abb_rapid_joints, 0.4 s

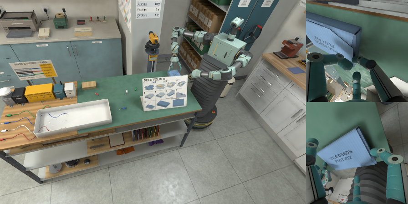R joints 62 79 -77 123 -115 75 17, 373 -329 68, 11 30 -95, -99 -4 -13, 127, tips 0 -99 137, 39 22 146, -61 35 147. L joints 88 4 -118 94 -118 34 -165, 463 -156 33, 12 -55 -83, -17 81 -56, 14, tips 0 -7 143, 17 -9 108, -16 -10 108. Torso joints 384. Base. Camera 1660 519 1162, -51 -43 -74, -72 69 10
T_ROB_R: MoveAbsJ [61.9,78.8,-77.5,123.1,-115.2,75.1,17.5], vmax, fine, tool0;
T_ROB_R: g_MoveTo 127.1;
T_ROB_R: Set_thumb [0.0,-98.8,137.3];
T_ROB_R: Set_index [39.4,22.2,146.4];
T_ROB_R: Set_middle [-61.2,35.2,146.7];
T_ROB_L: MoveAbsJ [88.5,4.5,-118.4,93.9,-117.9,33.9,-164.6], vmax, fine, tool0;
T_ROB_L: g_MoveTo 14.0;
T_ROB_L: Set_thumb [0.0,-6.8,142.6];
T_ROB_L: Set_index [17.0,-9.3,107.8];
T_ROB_L: Set_middle [-16.1,-9.8,108.5];
Set_torso [383.6];
Set_base [0.0,0.0,0.0];

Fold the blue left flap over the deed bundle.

T_ROB_R: MoveAbsJ [57.0,78.7,-78.0,122.2,-115.6,64.7,19.6], vmax, fine, tool0;
T_ROB_R: g_MoveTo 126.7;
T_ROB_R: Set_thumb [0.0,-99.2,136.6];
T_ROB_R: Set_index [39.3,22.2,146.1];
T_ROB_R: Set_middle [-61.2,35.1,146.8];
T_ROB_L: MoveAbsJ [88.0,4.1,-118.8,93.5,-117.6,34.0,-164.9], vmax, fine, tool0;
T_ROB_L: g_MoveTo 20.0;
T_ROB_L: Set_thumb [0.0,16.4,153.7];
T_ROB_L: Set_index [17.0,-9.2,107.9];
T_ROB_L: Set_middle [-16.1,-9.9,108.4];
Set_base [-0.1,0.0,0.0];
